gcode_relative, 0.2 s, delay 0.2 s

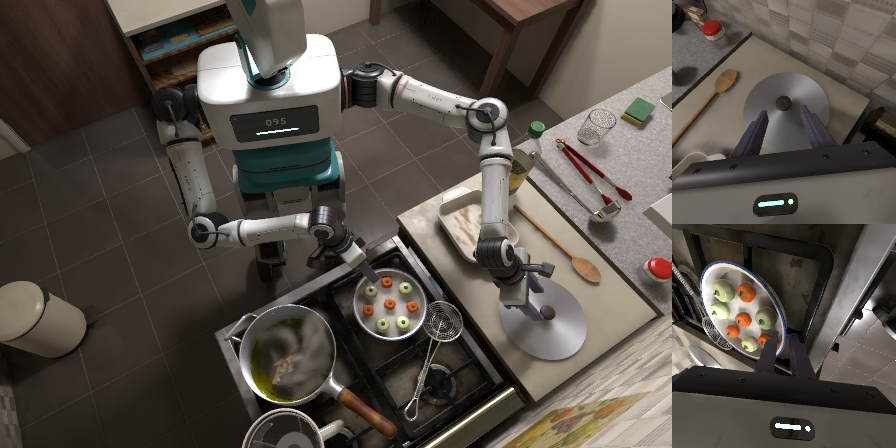R 439 191 915, 23 45 -86, -86 -33 -40, 21. L 605 563 994, 25 59 -77, 92 -40 -1, 60. Base. Camera 846 41 1978, -48 7 -88, 16 99 -1

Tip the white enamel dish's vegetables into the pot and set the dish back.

T1 G91 G1 X0.0 Y0.0 Z0.0 A0.0 B0.0 C0.0 S0.0
